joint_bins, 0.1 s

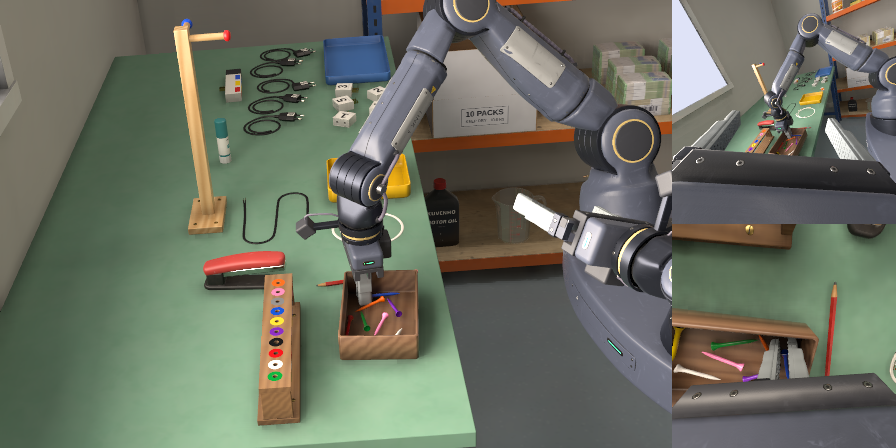R joints 1 45 11 93 138 -55 39, 503 -176 868, -1 -10 -100, -5 -99 10, 10. L joints 12 -3 -21 115 60 96 32, 341 203 1196, 23 -97 -7, -89 -18 -41, 110. Torso joints 510. Camera 790 1141 1789, -16 -85 -50, -97 22 -7

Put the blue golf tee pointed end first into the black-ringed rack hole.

128 124 130 127 130 123 126 17 128 128 128 128 128 128 128 255 128
